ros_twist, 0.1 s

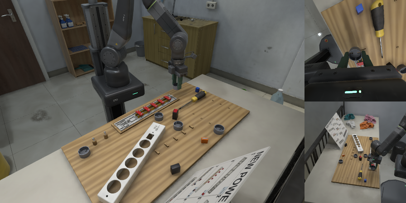R 373 214 84, 0 1 -100, 99 -10 0, 40. Base. Camera 1012 -305 556, -71 41 -58, 52 86 -3

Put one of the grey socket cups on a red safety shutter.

twist: {linear: {x: 0.045, y: -0.209, z: -0.027}, angular: {x: -0.02, y: -0.02, z: 0.68}}
gripper: {position: 0.000}
cmd_vel: {linear: {x: 0.000, y: 0.000}, angular: {z: 0.00}}
